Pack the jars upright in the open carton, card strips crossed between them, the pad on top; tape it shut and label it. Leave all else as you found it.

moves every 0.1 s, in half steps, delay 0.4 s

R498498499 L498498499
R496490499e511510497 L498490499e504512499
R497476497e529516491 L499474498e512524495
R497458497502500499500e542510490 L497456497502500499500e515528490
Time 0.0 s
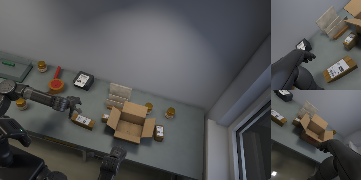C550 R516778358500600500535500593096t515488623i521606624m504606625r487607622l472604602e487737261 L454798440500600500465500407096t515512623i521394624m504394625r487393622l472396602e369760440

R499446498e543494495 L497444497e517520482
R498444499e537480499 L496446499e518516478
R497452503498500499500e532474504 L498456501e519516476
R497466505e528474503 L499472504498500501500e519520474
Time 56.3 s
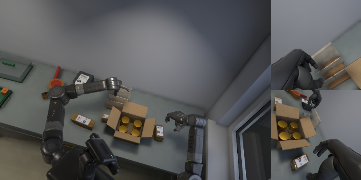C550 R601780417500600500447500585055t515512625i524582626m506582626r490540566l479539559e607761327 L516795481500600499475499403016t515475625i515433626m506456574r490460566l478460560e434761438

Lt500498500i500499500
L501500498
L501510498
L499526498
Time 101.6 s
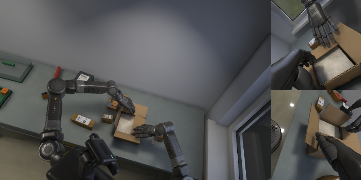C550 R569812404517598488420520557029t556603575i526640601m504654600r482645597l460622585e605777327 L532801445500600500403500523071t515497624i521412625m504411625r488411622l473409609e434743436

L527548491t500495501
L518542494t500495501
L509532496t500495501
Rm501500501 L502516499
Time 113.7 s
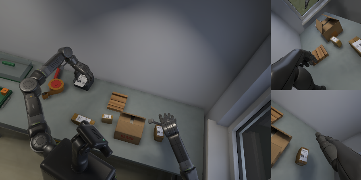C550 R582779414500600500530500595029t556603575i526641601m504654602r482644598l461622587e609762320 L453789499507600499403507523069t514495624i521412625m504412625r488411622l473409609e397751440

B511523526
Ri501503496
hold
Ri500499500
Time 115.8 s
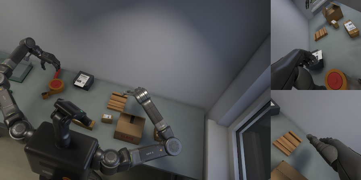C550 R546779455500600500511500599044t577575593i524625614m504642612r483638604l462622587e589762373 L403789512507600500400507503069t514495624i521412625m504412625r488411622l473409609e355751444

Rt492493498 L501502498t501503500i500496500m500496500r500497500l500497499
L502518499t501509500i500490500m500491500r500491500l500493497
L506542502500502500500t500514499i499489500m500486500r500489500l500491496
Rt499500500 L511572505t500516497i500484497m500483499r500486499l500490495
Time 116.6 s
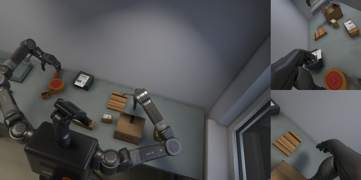C550 R546779455500600500511500599096t515488623i521606624m504606625r488607621l472604602e589762373 L403793513507600500400507504085t515504624i521403626m504403625r488403622l473404606e355753444

Lt499504497
Lt499501499i500499499l499496497
hold
hold
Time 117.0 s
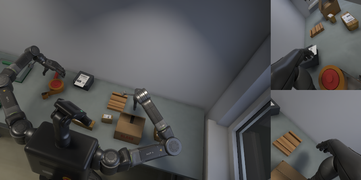C550 R546780455500600500511500599096t515488623i521606624m504606625r488607621l472604602e589762373 L405808514507600500400507506096t515523617i521383617m504384619r488383616l473389597e357759446

L501508498e502496501
L501524498
L501544498
L501562498
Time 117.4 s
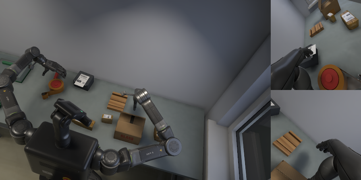C550 R546779455500600500511500599096t515488623i521606624m504606625r488607621l472604602e589762373 L406809514507600500400507506096t515527614i521379615m504379616r488379612l472383592e357760446

L501568496
L501562498
L501554498
L501552498
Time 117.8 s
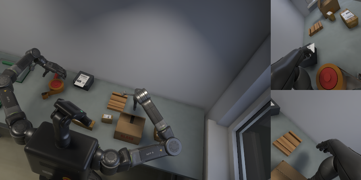C550 R546779455500600500511500599096t515488623i521606624m504606625r488607621l472604602e589762373 L406814514507600500400507506096t515527614i521379615m504379616r488379612l472382592e358761446

L501546498e511516505
L501538498
L501522498
L499510498
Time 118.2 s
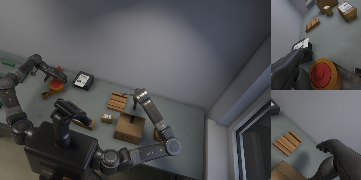C550 R546779455500600500511500599096t515488623i521606624m504606625r488607621l472604602e589762373 L406827514507600500400507505096t515527614i521379615m504379616r488379612l472382592e359767446

hold
hold
Lt498500500i500502501m500501501r500501502l498500500
Lt485496502i500506505m500510506r499510506l498508507
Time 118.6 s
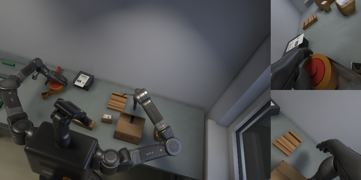C550 R546779455500600500511500599096t515488623i521606624m504606625r488607621l472604602e589762373 L406835514507600500400507506096t515527614i521379615m504379616r488379612l472382592e361770447

Lt487487506i501516506m500514505r499517506l498506506
Lt488480507i502517506m499514504r498517506l498513510
Lt495476506i501517505m499515503r498517504l495515509
Lt499469507i499507504m500512504r499517502l496515509
Lt499466507i498513504m500513503r500517502l499515507
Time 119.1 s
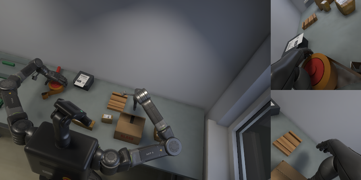C550 R546779455500600500511500599096t515488623i521606624m504606625r488607621l472604602e589762373 L406836514507600500400507506096t512527615i521381616m504381618r487381614l470384593e361770447

Lt501469506i499514503m499513502r501517501l502510504
Li499516503m499513501l502508503
Lt502465507i499514503m500512501
Lt502465507
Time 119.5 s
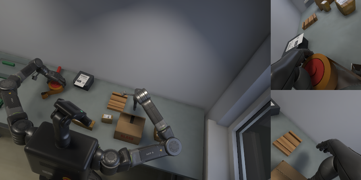C550 R546779455500600500511500599096t515488623i521606624m504606625r488607621l472604602e589762373 L406835514507600500400507505096t499513620i523392621m503394623r485401620l466403606e361770447

Ll500499500
hold
hold
R489498503499492502500t500505501i500491501m500494500r500494500l500496502 L503486497
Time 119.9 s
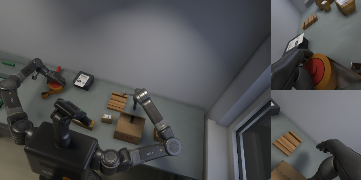C550 R546779455500600500511500599096t515488623i521606624m504606625r488607621l472604602e589762373 L405835514507600500400507505096t500515619i522393621m503394623r484402621l467413610e361770447

R472496511501480504500t500511501m500488500r500488500l500492504 L503470497
R444496523500462508500t500508501m500488500r500488500l500492504 L501446498
R424494530501448513500t500506500i500495500m500495500r500495500 L499428498500500500500
R408494536500438515500t500504500r500498500 L501410498
R403492541502434517500t500514501i500492501m500497500r500499500l500499501 L502400499e492458498
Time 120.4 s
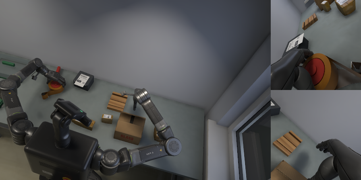C550 R545779455500600500510500600096t515489623i521604625m504605625r488606622l472603603e589762373 L406835514507600500400507505096t501517619i522393621m503393623r484402621l467413610e361770447

R400494542502432517500t500504500i500498500m500498500 L503396495e492454498
R400494542502432517500t500499500i500501500 L507402489500502500500e494458498
R400492542502432517500 L520412478500506500500e496466499
R400496542502432517500 L531428467500508500500e493472494
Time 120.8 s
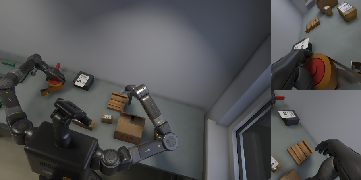C550 R531779461493600499477500597081t515499624i521594625m504595625r488595622l472596607e585764382 L406823514507600499400507506096t501517619i522392621m503393623r484402621l467413610e358765446

R400494542502432517500 L546440452500512500500
R400494542502432517500 L557450439500516500500
R411496539500438515500 L571464426500520500500
R425494534501448511500 L579470419500522500500
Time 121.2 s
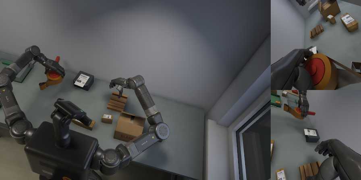C550 R511778470483598493435494576076t515502625i521593626m504593625r488594621l473594608e574767399 L407805512507600499401507507096t501517619i522392621m503393623r484402621l467413610e356757445

R447496521502464509500 L582476416500522500500e502490501
R466496512502476507500 L585476413500522500500e507486504
R489498503 L585476413500522500500e516484510
L585474413500522500500e521488514
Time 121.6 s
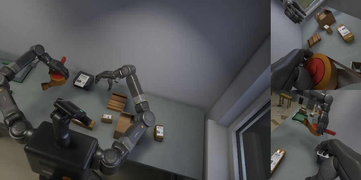C550 R490777478477596483409486539077t515501625i521593625m504593625r488594621l473594608e554767416 L418795502507600499402507518096t501517619i522392621m503393623r484402621l467413610e354754443

R503498497 L584476415501522498500e526488517
L582476414501522498500e534490521
L582478414501524498500e540484523
L582474416500522500500
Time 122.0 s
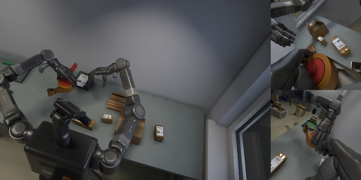C550 R482777482477595480404481521077t515501625i521593625m504593625r488594621l473594608e542765423 L434792485506600498406506532096t501517619i522392621m503393623r484402621l467413610e355751444

L579478419500520500500
L571480428500518500500
L552484445499514498500
L532488465499510498500e528492511
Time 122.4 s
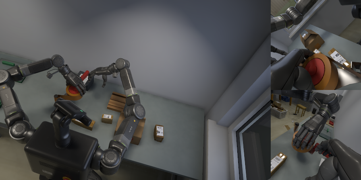C550 R482777482477595480404481522077t515501625i521593625m504593625r488594621l473594608e542765423 L451788468506600497412507547096t501517619i522392621m503393623r484402621l467413610e361749447

L515492481e513494505
Re499496502 Le506494502
hold
hold
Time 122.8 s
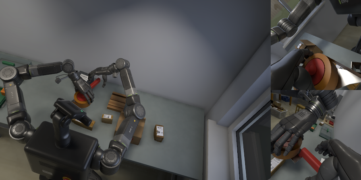C550 R482777482476595480404481522077t515501625i521593625m504593625r488594621l473594608e542765422 L465784455506600496419507558096t501517619i522392621m503393623r484402621l467413610e371746452

hold
L500496500502500501500
B499500500
B493496501
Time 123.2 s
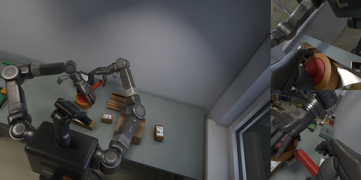C550 R482776482477595480404481522077t515501625i521593625m504593625r488594621l473594608e542764423 L467783453506600495420508559096t501517619i522392621m503393623r484402621l467413610e372745452

B482488503
L503494490 B469480506
B458473508
B451468509
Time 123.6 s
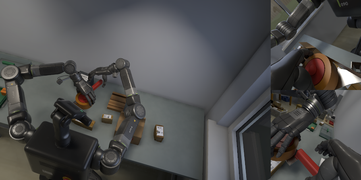C550 R482777482477595480404481522077t515501625i521593625m504593625r488594621l473594608e542765422 L466784453506600496420507559096t501517619i522392621m503393623r484402621l467413610e372745452

B448466509
B449467509
B454471508
B462476507
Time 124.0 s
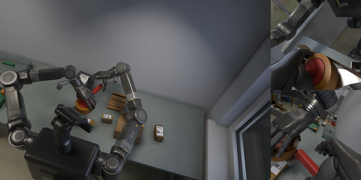C550 R484777470477595479404481520077t515501625i521593625m504593625r488594621l473594608e546765411 L469784441506600496419507558096t501517619i522392621m503393623r484402621l467413610e374744439

B474483505
B487491503
hold
hold
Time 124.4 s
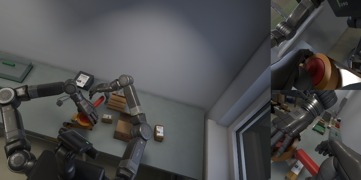C550 R489776446477595479403481518077t515501625i521593625m504593625r488594621l473594608e551765390 L474784416506600496417507556096t501517619i522392621m503393623r484402621l467413610e380745413

hold
hold
hold
hold
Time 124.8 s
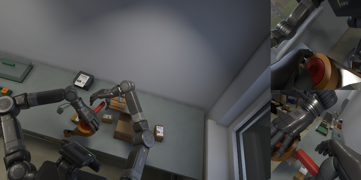C550 R491776438477595479403481517077t515501625i521593625m504593625r488594621l473594608e553764382 L476784408506600497417507555096t501517619i522392621m503393623r484402621l467413610e382745404

hold
hold
hold
hold
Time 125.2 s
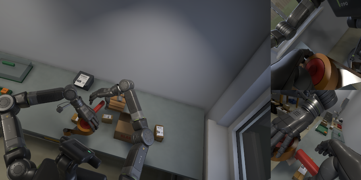C550 R490777439478595479403481517077t515501625i521593625m504593625r488594621l473594608e553764383 L475784409506600496417507555096t501517619i522392621m503393623r484402621l467413610e381745404

R498510491
R495526488501500502500
R491542485503500503500
R491546485
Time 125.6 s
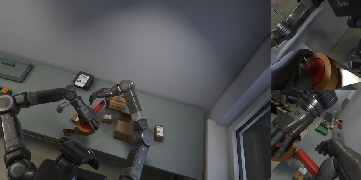C550 R490777439478595479403481517077t515501625i521593625m504593625r488594621l473594608e553765383 L475784409506600496417507555096t501517619i522392621m503393623r484402621l467413610e381745404

R491546485
R490544485
R489542487
R491540487
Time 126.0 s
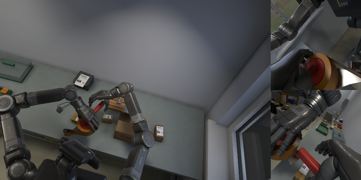C550 R489781438477595480403480517077t515501625i521593625m504593625r488594621l473594608e554769382 L475784409506600496417507555096t501517619i522392621m503393623r484402621l467413610e381745404

R492534490
R494526492
R497514495
R499504496
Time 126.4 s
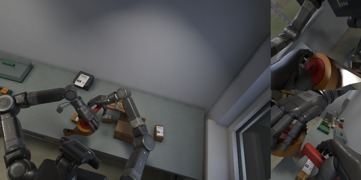C550 R486791435476595480404480517077t515501625i521593625m504593625r488594621l473594608e556776380 L475784409506600496417507555096t501517619i522392621m503393623r484402621l467413610e381745404

hold
hold
hold
Ri500487500m500486500r500486500l497499501
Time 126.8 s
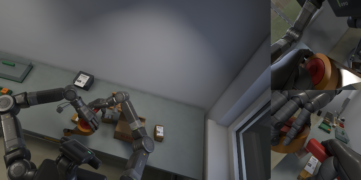C550 R485797434476595480404480517077t515501625i521593625m504593625r488594621l473594608e556780379 L475784409506600496417507555096t501517619i522392621m503393623r484402621l467413610e381745404

Ri501484501m499489502r498485501l496487504
Ri502482500m499483498r497483499l497484504
Ri502483498m500483496r499483497l498484504
Ri501483497m501484496r500484496l501484501
Ri500483496m501484494r502484495l503485500
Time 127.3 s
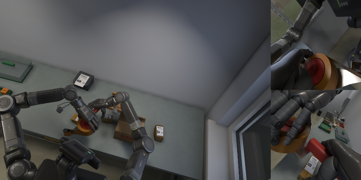C550 R485797434476595480404480517075t515501625i521591626m504591625r488591622l472593608e556780379 L475784409506600496417507555096t501517619i522392621m503393623r484402621l467413610e381745404

Ri499484495m501485493r502485494l504485499
Ri499485494m500486493r502486493l505486498
Ri498485493m500487491r502486492l505486497
Ri498486492m500487491r502487491l506487496
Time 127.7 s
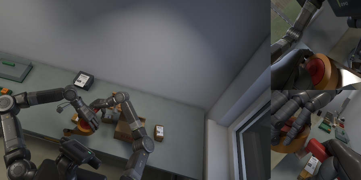C550 R485797434476595480404480517052t515501625i523568624m504569622r486568619l468575613e556780379 L475784409506600496417507555096t501517619i522392621m503393623r484402621l467413610e381745404

Ri498486491m501488490r501488491l505487495
Ri498487490m501489489r501489490l505487494
Ri499488490m500490489r501490489l505488493
Ri499490491m500492489r502491489l500502499
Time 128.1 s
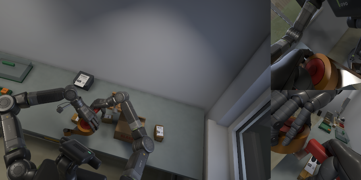C550 R485797434476595480404480517035t515501625i522550619m504551614r488550611l474555611e556780379 L476784409506600496417507556096t500516619i522392621m503393623r484401621l467412610e382745404

Ri499492491m500492488r502492488l502497496
Ri497490489m500493488r501493488l503495495
Ri496490488m500496489r501494488l505491492
Ri496491488m500499492r500496489l504494493
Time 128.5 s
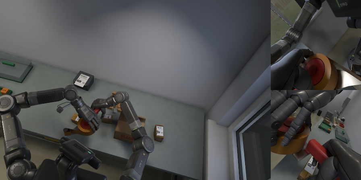C550 R485797434477595480403480517022t515501625i520538610m505536600r490536599l479539604e556780379 L476784409506600496418507556096t497516619i523392621m503393623r484400620l467412610e382745404

Ri497492488m500501494r500499492l503497495 Lt506465508
Ri498494491m500501495r500500494l503498495
Rt499501500m501501494r500501494l503498495
Ri498495495m501501494r500501493l503498495
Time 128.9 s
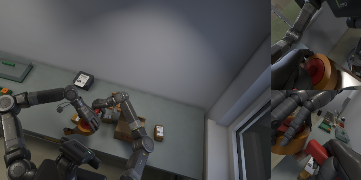C550 R485797434477595480403480517014t515500625i518531602m505528586r492526584l481534598e556780379 L476784409507600496418508557096t496515618i523392621m504392623r485400620l467411610e382745404

Rt498501500m501501493r500500493l503499495 Lt507466508
Ri499496496m500500493r500500492l503499495
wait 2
Rt495512500i502502498m500502495r500501495l502501497
Rt497523500i503503499l503499495
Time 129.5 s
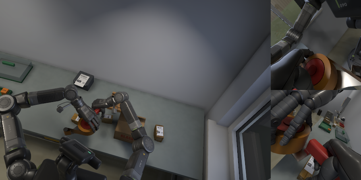C550 R484797434477596481403480516012t514501624i517528596m506529581r492526576l482528588e556780379 L476783409507600496418508557096t496514619i523392621m504392623r485400620l467411610e382745404

Rt498520500l503499495
Rt501508500i501501499m500500494r500501494l503499494
Rt499497500i501500498m500500494
Rt498493500i501500498l502500495
Rt497494500i501501499l502500495
hold
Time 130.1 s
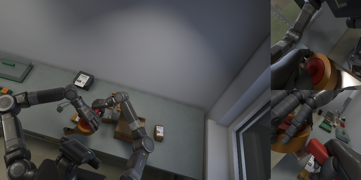C550 R485798434478596481403481516000t511518625i520531595m506530581r492527576l482527583e556780379 L476783409506600496418507557096t496514619i524392621m504392623r485400620l467411610e382745404

hold
Rl502501495
Ri501501499
Rl502501496
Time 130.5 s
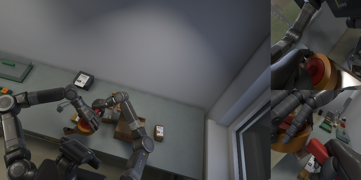C550 R485798434478596481403481515002t510514625i521531593m505530580r492527576l482527578e556780379 L476783409506600496418507557096t496514619i524392621m504392623r485400620l467411610e382745404

Ri501502499l502501495
Rt495507498i497498492m500500493r499500493
Rt496508498i497496490l503501495
Rt497506499i497495490
Rt500501500i496496488r500500493
Rt500498500i495496488
Ri496497488
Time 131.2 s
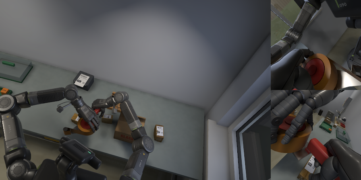C550 R485798434478596481403481515003t508514625i522533591m505531580r492527576l481528572e556779379 L476783409506600496418507557096t496514619i524392621m504392623r485400620l467411610e382745404

Rm500501494
hold
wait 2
L496504499t503484505i499507502m499507501r500509501
Lt499500500i500500501m500500501r500500501
